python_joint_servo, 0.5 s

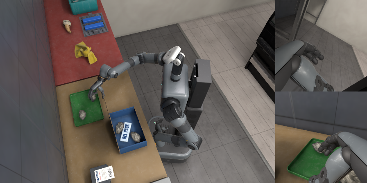R joints 48 37 -40 105 64 -56 44, 596 56 929, -18 56 -81, 89 44 10, 65, tips 17 6 124, 27 87 125, 6 87 124, -13 40 66. L joints -41 24 -28 104 81 -58 -37, 67 27 534, -60 -66 -46, -77 63 10, 65, tips 17 -6 124, 27 -87 125, 6 -87 124, -13 -40 67. Torso joints 551. Base. Camera 178 909 2343, 7 -55 -83, -99 -10 -2
right.servo_j([0.832, 0.643, -0.696, 1.838, 1.116, -0.982, 0.770])
right.gripper.move(0.065)
right.move_thumb(0.017, 0.006, 0.124)
right.move_index(0.027, 0.087, 0.125)
right.move_middle(0.006, 0.087, 0.124)
right.move_ring(-0.013, 0.040, 0.066)
left.servo_j([-0.722, 0.422, -0.497, 1.816, 1.421, -1.007, -0.652])
left.gripper.move(0.065)
left.move_thumb(0.017, -0.006, 0.124)
left.move_index(0.027, -0.087, 0.125)
left.move_middle(0.006, -0.087, 0.124)
left.move_ring(-0.013, -0.040, 0.067)
torso.move(0.551)
base.move(0.000, 0.000, 0.000)

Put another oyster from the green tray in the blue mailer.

right.servo_j([1.050, 0.369, -0.782, 1.312, 1.028, -0.857, 0.748])
right.move_middle(0.006, 0.088, 0.124)
left.gripper.move(0.066)
left.move_index(0.028, -0.088, 0.125)
left.move_middle(0.006, -0.087, 0.125)
left.move_ring(-0.013, -0.040, 0.066)
